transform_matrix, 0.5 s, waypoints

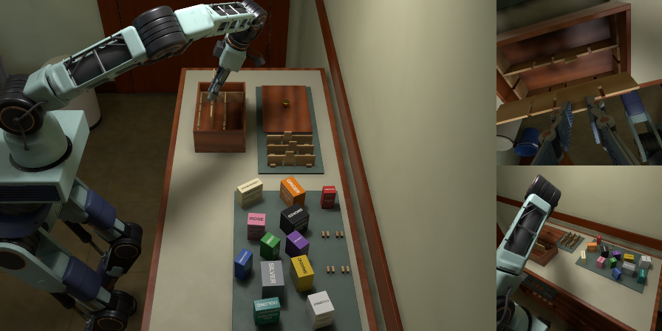R 445 330 168, -40 4 -92, -1 -100 -4, 23. Base. Camera 528 -906 1077, 1 71 -71, 100 -1 1
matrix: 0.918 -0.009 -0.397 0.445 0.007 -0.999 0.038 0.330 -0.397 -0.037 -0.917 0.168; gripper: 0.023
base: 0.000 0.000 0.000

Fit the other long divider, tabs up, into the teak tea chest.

matrix: 0.915 -0.009 -0.404 0.445 0.003 -1.000 0.030 0.330 -0.404 -0.029 -0.914 0.158; gripper: 0.011
